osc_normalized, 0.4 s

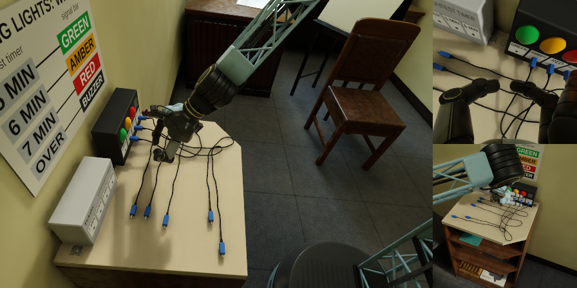R 854 -104 70, 56 18 -81, 45 -89 11, 18, tips 0 -22 158, 30 125 157, 0 20 160, -30 124 157. Camera 625 364 628, 7 -70 -71, -97 -21 11

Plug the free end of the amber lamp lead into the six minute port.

[-0.215, 0.243, 0.004, -0.008, -0.016, 0.458, 0.77, 0.000, 0.000, 0.000, 0.000, 0.000, 0.000, 0.000, 0.000, 0.000, 0.000, 0.000, 0.000]
